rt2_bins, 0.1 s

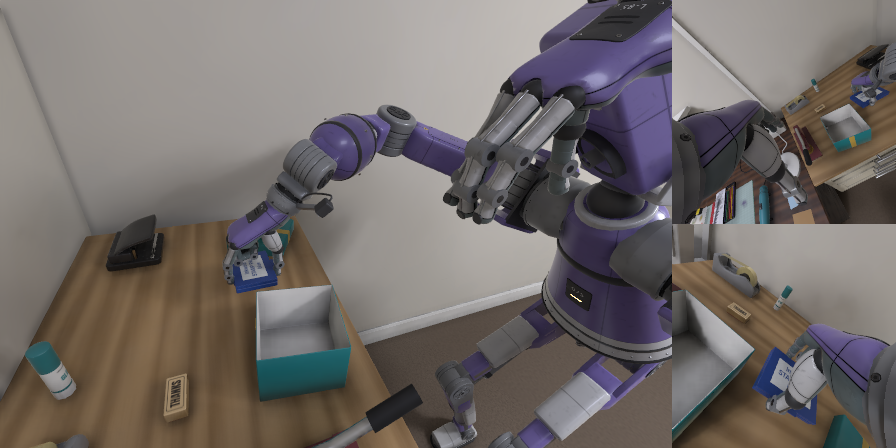R 686 -201 88, 1 0 -100, 100 2 1, 44, tips 15 6 125, 15 87 126, 6 44 64, -10 41 57. L 492 80 368, 0 0 -100, -100 0 0, 96, tips 15 12 123, 21 -106 124, 4 -106 125, -13 -107 122. Camera 730 244 465, -35 -78 -52, -93 36 8

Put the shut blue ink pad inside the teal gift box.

0 126 137 141 127 130 125 176 128 128 128 128 128 128 128 128 128 128 128 128 128 128 128 128 128 128 0 128 128 128 128 128 128 128 128 128 128 128 128
